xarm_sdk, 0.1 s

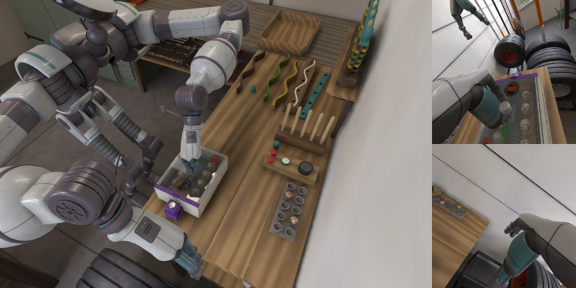R 750 -484 284, -1 0 -100, 100 0 -1, 119, tips 21 -14 152, 30 130 154, 6 130 155. L 614 -172 117, 2 -1 -100, -50 87 -2, 10, tips 22 -37 153, 24 -79 154, 9 -55 78. Base. Camera 930 -586 880, -29 56 -78, 90 44 -2
right.set_servo_cartesian([750.5, -484.3, 283.5, -179.5, 0.3, 90.1])
right.set_gripper_position(850)
right.move_thumb(21.3, -13.6, 151.9)
right.move_index(29.9, 129.6, 153.6)
right.move_middle(5.8, 130.3, 154.5)
left.set_servo_cartesian([613.9, -172.0, 117.3, -179.0, 0.7, -149.9])
left.set_gripper_position(69)
left.move_thumb(21.9, -37.0, 152.5)
left.move_index(23.9, -78.6, 154.3)
left.move_middle(8.9, -55.4, 78.4)
base.move(0.0, 0.0, 0.0)

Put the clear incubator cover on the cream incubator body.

right.set_servo_cartesian([750.5, -484.3, 283.6, -179.5, 0.3, 90.1])
right.move_thumb(21.2, -13.5, 151.9)
right.move_index(30.0, 129.5, 153.6)
right.move_middle(5.7, 130.2, 154.5)
left.set_servo_cartesian([613.9, -172.1, 116.3, -178.9, 0.7, -149.9])
left.set_gripper_position(0)
left.move_thumb(20.9, -37.0, 152.5)
left.move_index(23.9, -77.6, 154.3)
left.move_middle(8.9, -55.4, 78.3)
base.move(-0.1, -0.1, 0.0)
